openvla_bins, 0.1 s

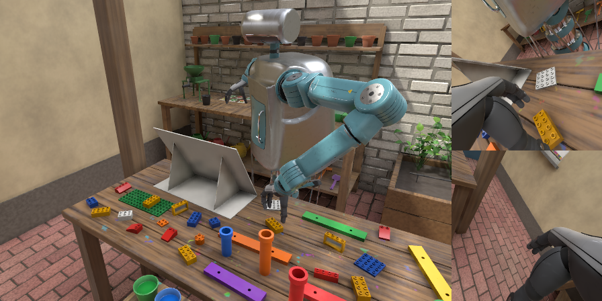R 66 -301 1798, 2 92 40, -100 -1 7, 96, tips 15 -12 123, 21 106 124, 4 106 125. L 167 207 989, 2 92 40, 44 35 -83, 76, tips 15 -1 125, 24 -92 126, 6 -92 126. Base. Camera 654, -2 -92 -40

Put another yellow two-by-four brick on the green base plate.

128 128 128 128 128 128 255 128 128 128 128 128 128 128 128 128 128 131 129 128 128 128 203 128 128 128 128 128 128 128 128 128 128 128 128
